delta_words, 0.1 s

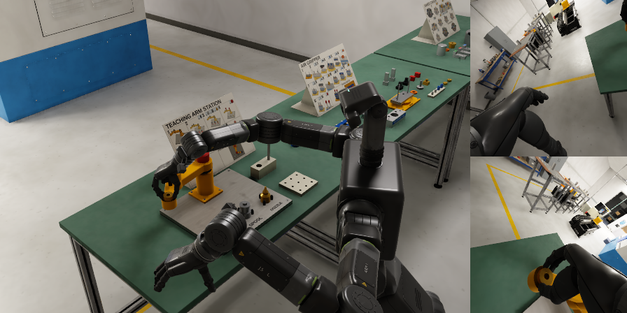R -264 995 1347, 0 100 0, -99 0 15, 28, tips 15 23 124, 23 66 125, 6 67 125, -10 43 56, -22 42 51. L -139 852 801, 0 100 0, 97 0 -24, 96, tips 15 12 123, 21 -106 124, 4 -106 125, -13 -107 122, -28 -104 102. Base. Camera 1234, -2 53 85, 100 3 0

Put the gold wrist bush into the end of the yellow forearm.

R down 2 tipaway 0 open 3t500498500i500502500m500502500r500500500l500500500 L right 0 B500500500
